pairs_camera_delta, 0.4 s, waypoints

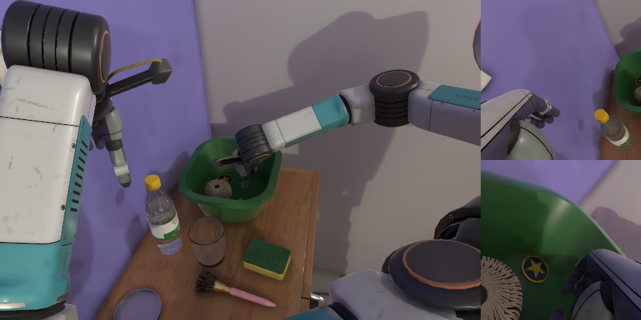R 7 57 909, 5 79 61, -17 -60 79, 7, tips 17 29 104, 18 66 105, 6 36 87, -8 31 78, -18 32 70. L -191 -5 481, 5 79 61, 51 50 -70, 93, tips 15 10 122, 21 -103 119, 4 -105 123, -13 -106 119, -28 -102 98. Camera 633, -5 -79 -61

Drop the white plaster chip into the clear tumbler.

R: position x=-1 y=+12 z=-12 rotation rx=-0.2 ry=-2.0 rz=-1.6 grip=+1 thumb thumb_x=+0 thumb_y=+0 thumb_z=+0 index index_x=+0 index_y=+0 index_z=+1 middle middle_x=+0 middle_y=+1 middle_z=+0 ring ring_x=+0 ring_y=+0 ring_z=+0 little little_x=+1 little_y=+0 little_z=+0 | L: position x=+1 y=+1 z=-2
